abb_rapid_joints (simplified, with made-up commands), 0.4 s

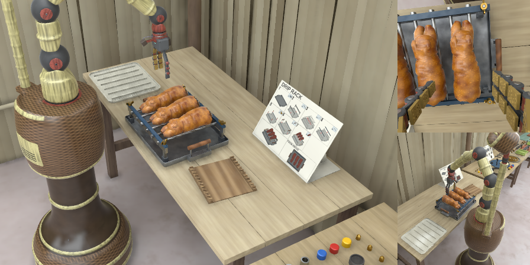R joints 31 -1 32 104 -2 44 -6, 442 -255 288, 1 -4 -100, 40 92 -3, 98. Torso joints 282. Base. Camera -1076 -1767 1462, 62 53 -58, 65 -76 0
MoveAbsJ [31.0,-0.6,31.6,103.5,-2.4,43.5,-5.8], v10, fine, tool0;
g_MoveTo 97.9;
Set_torso [282.3];
Set_base [0.0,0.0,0.0];

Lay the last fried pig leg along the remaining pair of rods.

MoveAbsJ [30.9,-1.1,30.7,103.1,-2.3,45.7,-5.8], v40, fine, tool0;
Set_base [0.0,-0.1,0.0];
